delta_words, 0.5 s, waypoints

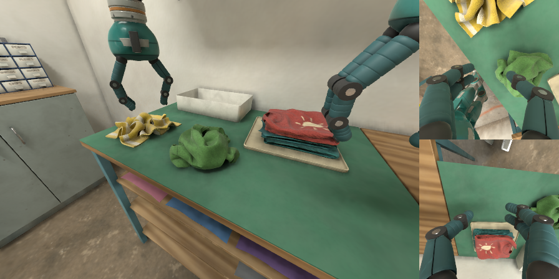R 193 72 139, 4 100 8, -93 1 36, 56, tips 0 -37 145, 12 36 147, -12 36 147. L -154 97 341, -4 100 3, 90 2 43, 57, tips 0 40 146, 12 -34 147, -12 -35 147. Base. Head 43 32. Camera 261, 0 52 85, 100 0 0

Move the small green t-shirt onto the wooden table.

R right 0 close 1t500500500i500500500m500500500 L right 22 down 35 away 2 tipnear 2 cw 34 tipright 1 close 7t500495500i500501500m500501500 B500500500 E499500
